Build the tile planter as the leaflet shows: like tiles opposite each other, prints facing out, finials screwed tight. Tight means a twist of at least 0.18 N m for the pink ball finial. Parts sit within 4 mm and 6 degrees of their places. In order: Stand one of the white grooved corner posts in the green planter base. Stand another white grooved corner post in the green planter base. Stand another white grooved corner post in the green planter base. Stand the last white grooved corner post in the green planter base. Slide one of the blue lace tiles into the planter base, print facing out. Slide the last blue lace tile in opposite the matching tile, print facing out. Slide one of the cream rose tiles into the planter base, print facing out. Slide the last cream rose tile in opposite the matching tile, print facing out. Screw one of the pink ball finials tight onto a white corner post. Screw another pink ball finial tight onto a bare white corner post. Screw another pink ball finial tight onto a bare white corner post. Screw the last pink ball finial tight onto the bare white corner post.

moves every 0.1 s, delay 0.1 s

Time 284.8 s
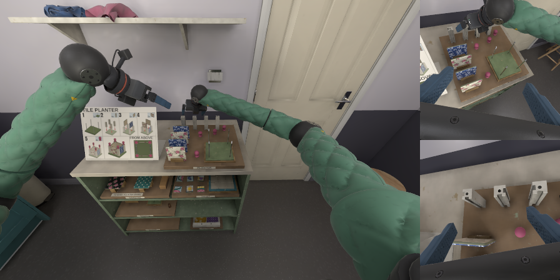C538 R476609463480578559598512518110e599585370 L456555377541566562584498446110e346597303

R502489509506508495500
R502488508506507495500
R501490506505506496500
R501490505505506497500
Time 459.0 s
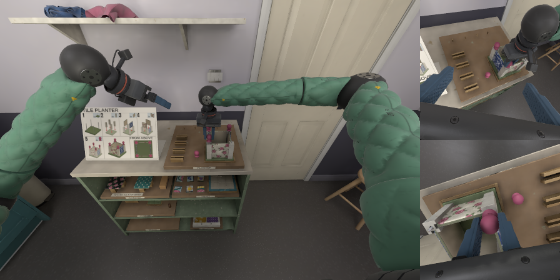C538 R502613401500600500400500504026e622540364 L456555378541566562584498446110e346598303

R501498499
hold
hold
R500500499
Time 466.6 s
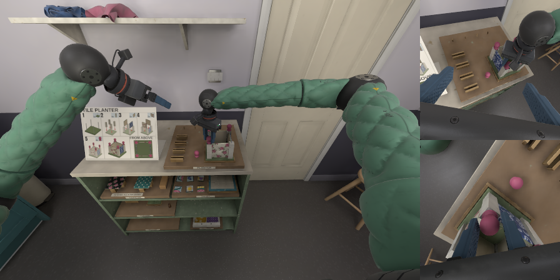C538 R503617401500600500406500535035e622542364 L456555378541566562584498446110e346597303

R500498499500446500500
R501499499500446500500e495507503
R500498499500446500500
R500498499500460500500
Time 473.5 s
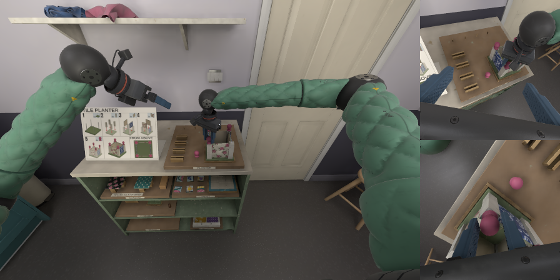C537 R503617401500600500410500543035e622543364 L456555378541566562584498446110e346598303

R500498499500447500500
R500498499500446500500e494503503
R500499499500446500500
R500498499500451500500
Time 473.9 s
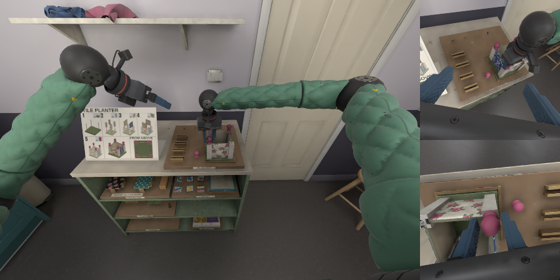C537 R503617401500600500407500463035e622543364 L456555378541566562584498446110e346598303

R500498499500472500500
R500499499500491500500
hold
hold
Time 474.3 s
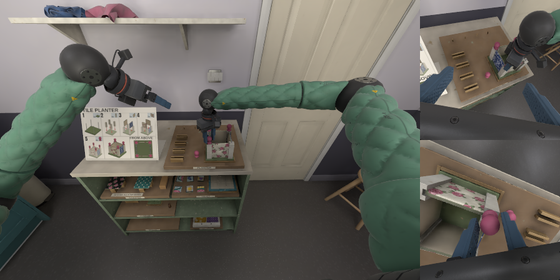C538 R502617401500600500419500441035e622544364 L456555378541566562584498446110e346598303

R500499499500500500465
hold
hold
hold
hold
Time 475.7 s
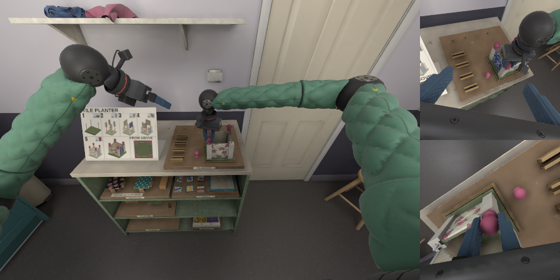C538 R502617401500600500412500548026e622543364 L456555378541566562584498446110e346598303

R500498499500550500500
R500498499500551500500
R500498499500551500500e493499503
R500498499500551500500
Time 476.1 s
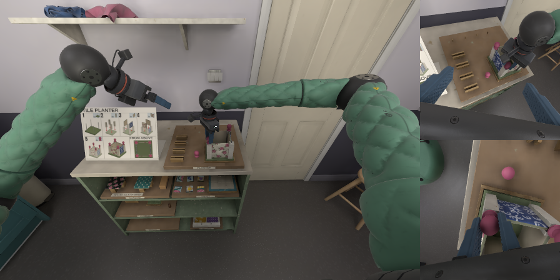C538 R502617401500600500472500596026e622540364 L456555378541566562584498446110e346598303

R500498499500550500500
R500498499500552500500
R500498499500551500500e493499503
R500498499500551500500
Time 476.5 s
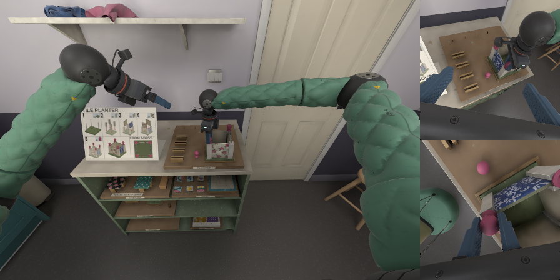C537 R502617401500600500546500589026e622539364 L456555378541566562584498446110e346597303

R500498499500552500500
R500498499500552500500e494500503
R500498500500550500500
R500498500500551500500e493498503
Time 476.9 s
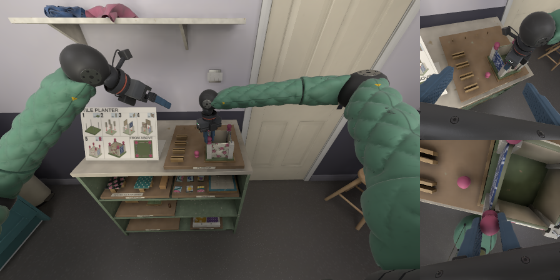C537 R502618401500600500595500530026e621538364 L456555378541566562584498446110e346598303

R500498500500551500500
R501498500500551500500
R501498500500552500500e493499503
R501498500500552500500
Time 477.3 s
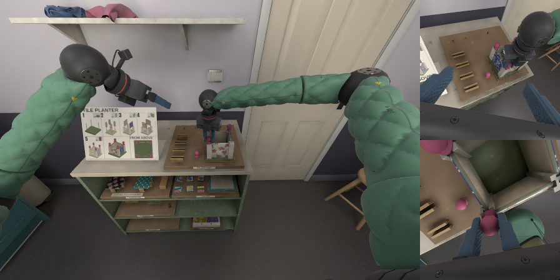C537 R502617401500600500589500454026e621536364 L456555378541566562584498446110e346598303

R501498500500551500500
R501497500500552500500e492497503
R501497499500546500500
R501497499500527499500
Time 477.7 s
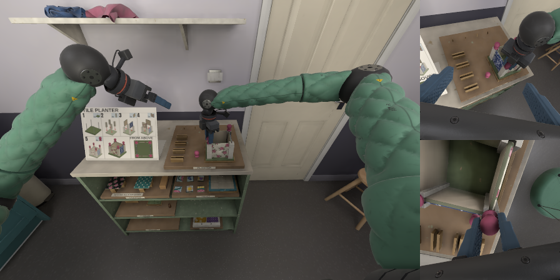C538 R502617401500600500534500406026e621534364 L456555378541566562584498446110e346598303

R501498499500509499500
hold
hold
R501497499500500500510
hold
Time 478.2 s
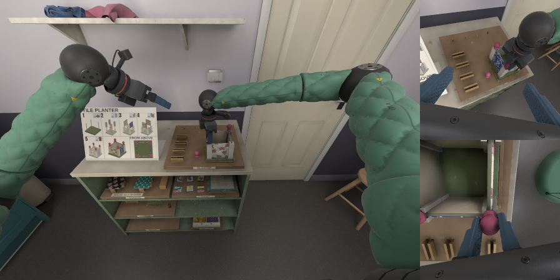C538 R502617401500600500525500403026e620534364 L456555378541566562584498446110e346598303

hold
R501498499
R501499499500498500500
R500499499500491500500
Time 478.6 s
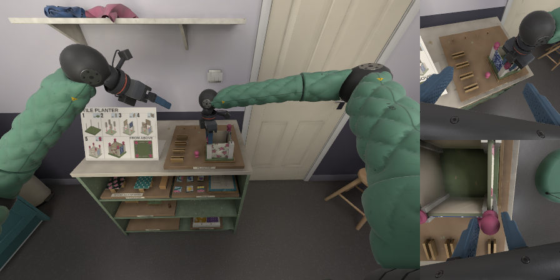C537 R503617401500600500527500404036e620534364 L456555378541566562584498446110e346598303

R500499498500481500500
R500499498500465500500
R500499499500452500500e496506503
R500498499500448500500
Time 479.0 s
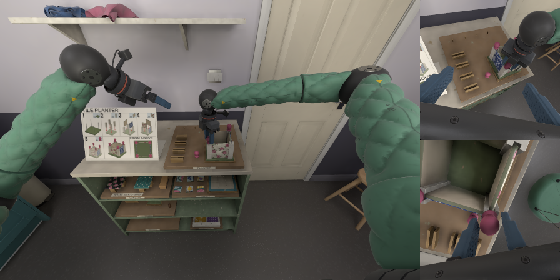C538 R502617401500600500570500428036e621536364 L456555378541566562584498446110e346598303

R500498499500447500500
R500499499500447500500e496507503
R501499499500447500500
R501498498500447500500
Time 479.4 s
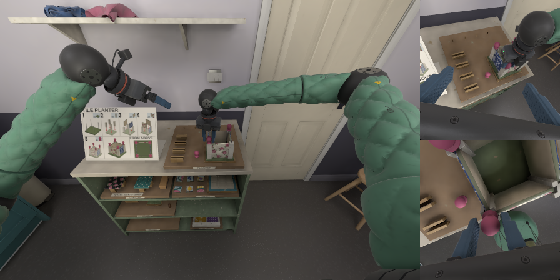C538 R502617401500600500600500501036e621537364 L456555378541566562584498446110e346597303

R500499498500446500500e496506503
R500499499500447501500
R500498499500445501500
R501498499500446500500e495506503
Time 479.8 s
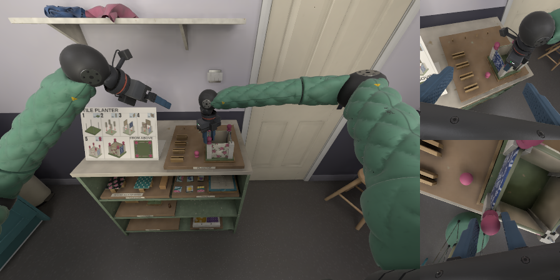C537 R502617401500600500559500581036e622539364 L456555378541566562584498446110e346598303

R500498499500446500500
R500499499500447500500
R501499499500446500500e495505503
R501498499500446500500
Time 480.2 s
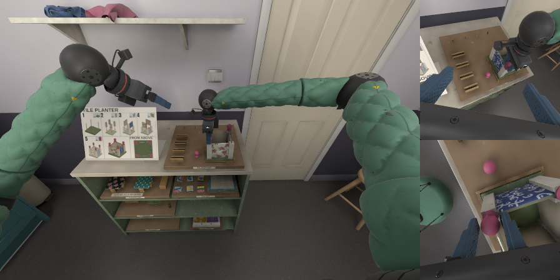C538 R502617401500600500490500600036e622540364 L456555378541566562584498446110e346598303

R500498499500447500500
R500499499500446500500e495506503
R500499499500447500500
R500499499500447500500
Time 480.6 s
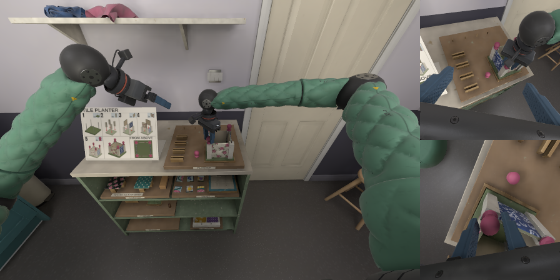C538 R502617401500600500421500561036e622541364 L456555378541566562584498446110e346597303

R501499499500446500500e495506503
R501498499500446500500
R500498499500446500500
R500499498500445500500e495507503
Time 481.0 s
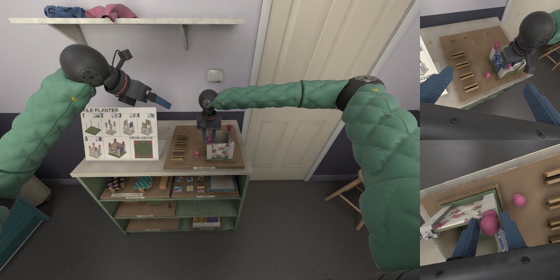C537 R502617401500600500404500474036e622543364 L456555378541566562584498446110e346598303

R500499499500452500500
R500499499500471500500
R500499499500491500500
hold
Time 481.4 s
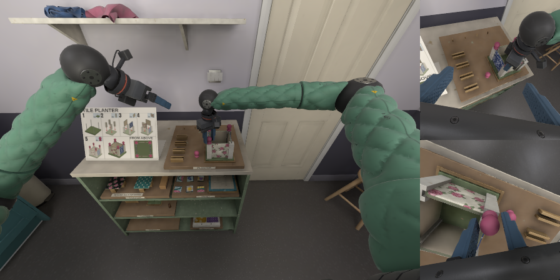C538 R502617401500600500419500441036e622544364 L456555378541566562584498446110e346598303

R500498499500500500500
hold
R500498499500500500465
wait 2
R501499498
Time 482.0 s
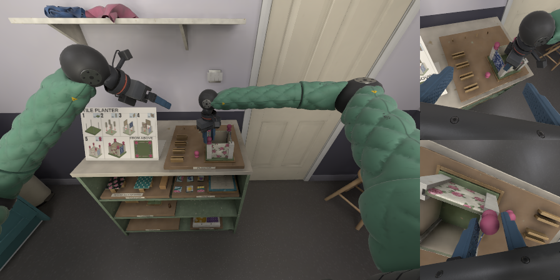C538 R502617401500600500419500441026e622544364 L456555378541566562584498446110e346598303

R501499498500505500500
R501499498500524500500e496500502
R501499498500541500500
R500499498500548500500
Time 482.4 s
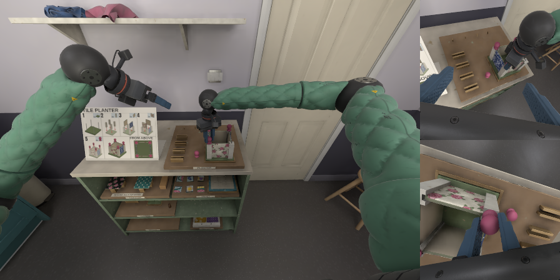C538 R502617401500600500407500463026e622543364 L456555378541566562584498446110e346598303

R500499498500550500500e494500503
R500499498500551500500
R500499498500551500500
R500499498500552500500e496499502
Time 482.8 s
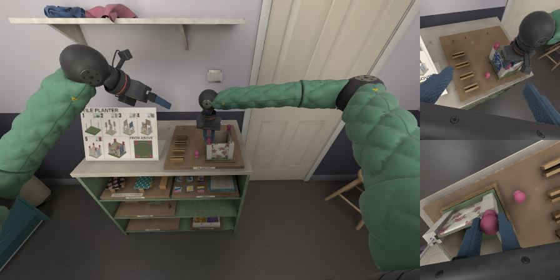C538 R502617401500600500407500536026e622543364 L456555378541566562584498446110e346598302

R500499498500552500500
R500499499500550500500
R500499499500551500500
R500499499500551500500e493498503
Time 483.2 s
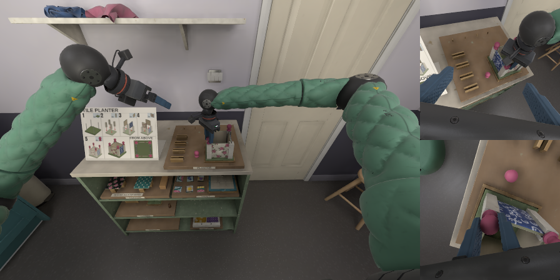C537 R502617401500600500458500591026e622541364 L456555378541566562584498446110e346598303

R500499499500550500500
R500499499500550500500
R500499499500550500500
R500499499500550500500e493499503
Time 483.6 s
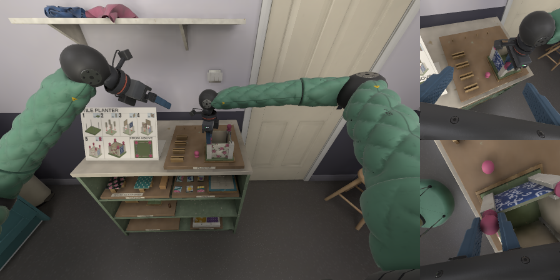C537 R502617401500600500535500594026e622540364 L456555378541566562584498446110e346598303

R500499499500549500500
R500499499500549500500
R500499499500551500500e494501503
R500498499500550500500
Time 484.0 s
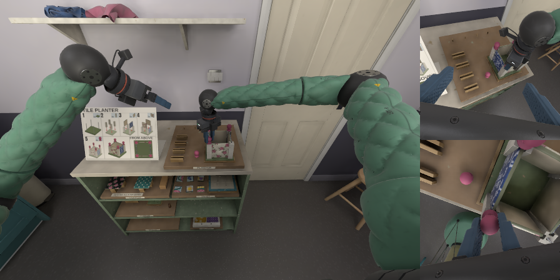C537 R502617401500600500594500535026e621538364 L456555378541566562584498446110e346598303

R500498499500546500500
R500498499500533500500e493500503
R500498499500520500500
R500498499500514500500
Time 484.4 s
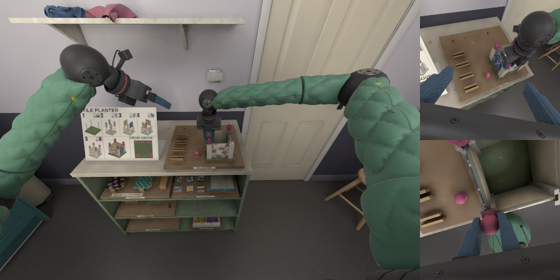C537 R502617401500600500599500487026e621537364 L456555378541566562584498446110e346598303

R500498499500513500500
R501498499500513500500
R501498499500513500500
R500498499500513500500
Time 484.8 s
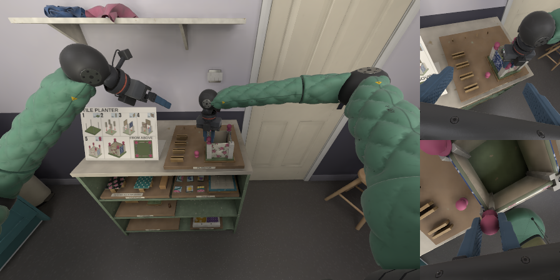C538 R502617401500600500594500467026e621537364 L456555378541566562584498446110e346597303

R500498499500514500500
R500498499500514500500
R501498499500513500500e493499503
R500499499500500500500
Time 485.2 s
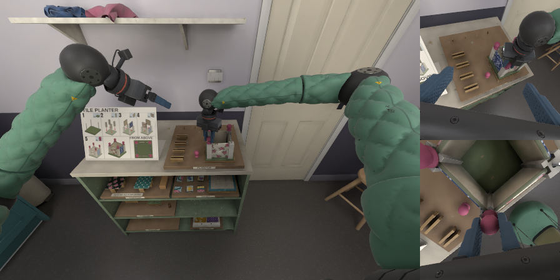C538 R502617401500600500586500449026e621536364 L456555378541566562584498446110e346597303

hold
hold
hold
hold
R500499499500501500500
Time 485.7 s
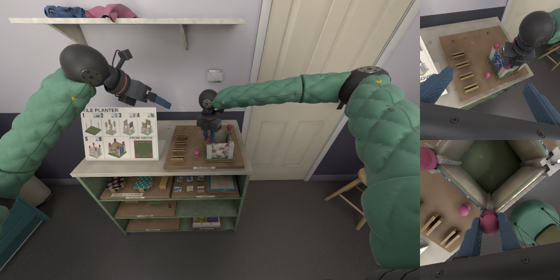C537 R502617401500600499587500450026e621536364 L456555378541566562584498446110e346598303

R500499499500507500500
R500499499500514500500
R500498499500511500500
hold
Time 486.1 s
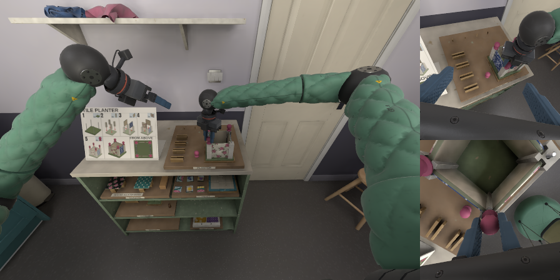C537 R502617401500600499580500440026e621536364 L456555378541566562584498446110e346598303

hold
R500498499500502500518
hold
hold
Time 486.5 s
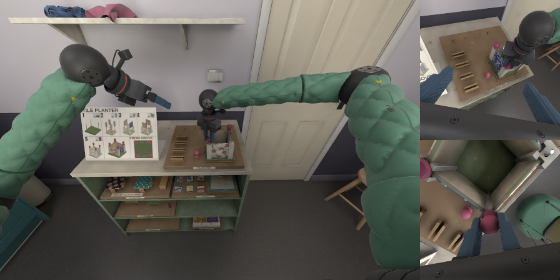C538 R502617401500600499579500439044e621536364 L456555378541566562584498446110e346598303

hold
R501498498
R501490498
R500480499501499500500
R498472500501495500500
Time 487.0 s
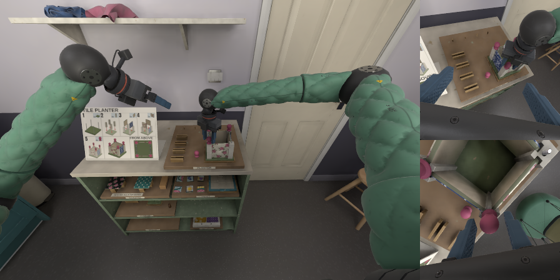C538 R502614401500600499579500439044e621534363 L456555378541566562584498446110e346598303

R497471500500490500500
R495479501500486500500
R494490502500483500500
R494498502500482500500
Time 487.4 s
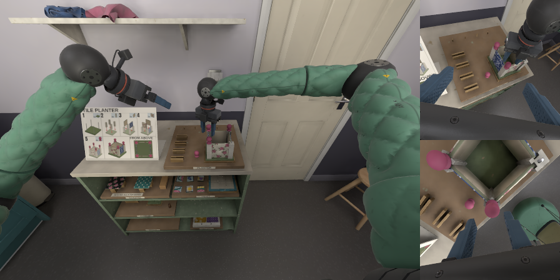C537 R501605402500600500589500454044e620532364 L456555378541566562584498446110e346598303

R494499502500482500500
R494498501500482500500
R494498501500482500500
R494499501500482500500
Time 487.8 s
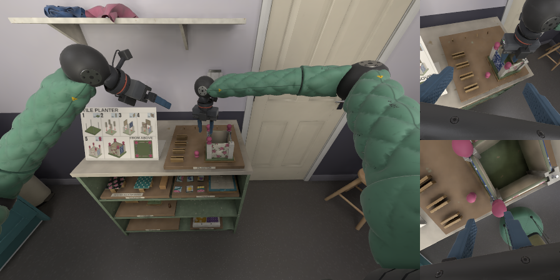C538 R498605403500600499598500480044e617533365 L456555378541566562584498446110e346598303

R494499501500481500500
R494499501501481500500e489502505
R494499502501482500500
R494498502500482500500
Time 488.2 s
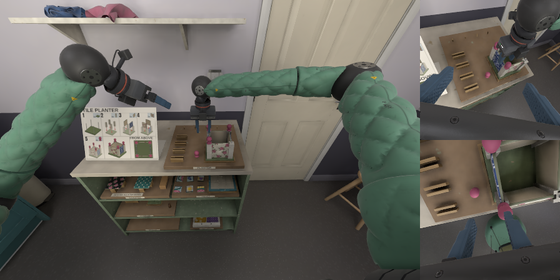C538 R495605404500600500600500509044e614533366 L456555378541566562584498446110e346597303

R494499501500482500500
R494500501500482500500
R494501501500482500500
R494502502500482500500
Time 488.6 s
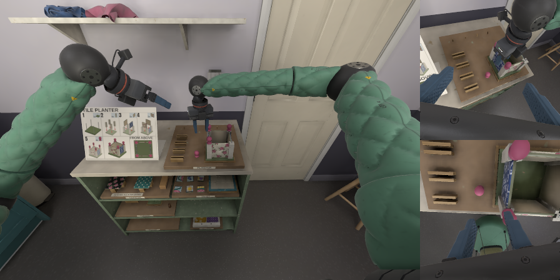C538 R492605405500600500593500536044e612535368 L456555378541566562584498446110e346597303

R494503502501482500500
R494506501501482501500
R494508501500482501500
R494511502500482500500e487509506
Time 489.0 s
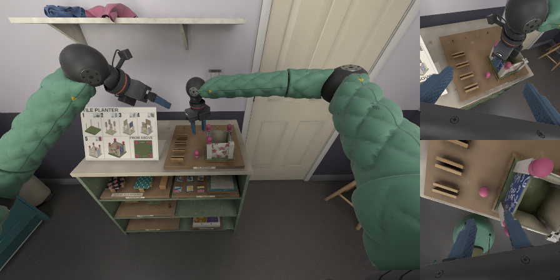C538 R489608406500600500579500561044e609537369 L456555378541566562584498446110e346597303

R494515502500482500500
R494523501500482500500
R495530501500482500500
R496538501500486500500
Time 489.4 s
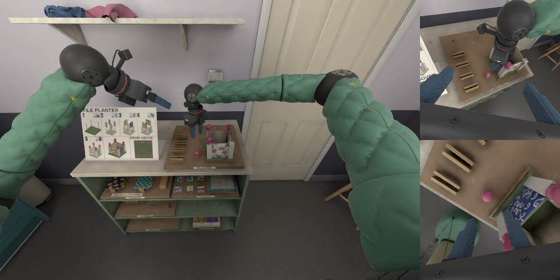C538 R486619408500600500556500583044e605543371 L456555378541566562584498446110e346598303

R497541501501490500500
R499533500e491519504
R500522499500498500500e492512503
R500509499
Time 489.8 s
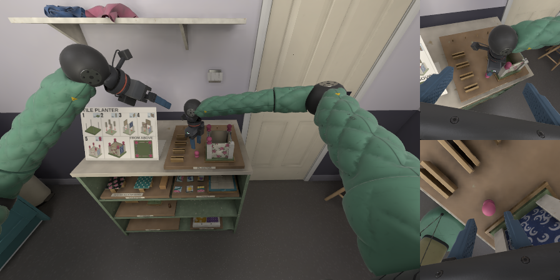C538 R485633408500600500548500587044e603550372 L456555378541566562584498446110e346597302

hold
hold
hold
hold
hold
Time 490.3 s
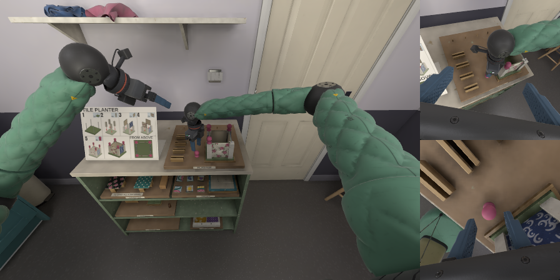C538 R485634408500600500548500588044e603550372 L456555378541566562584498446110e346597303

R502506497
R502513496
R502519497
R501520498
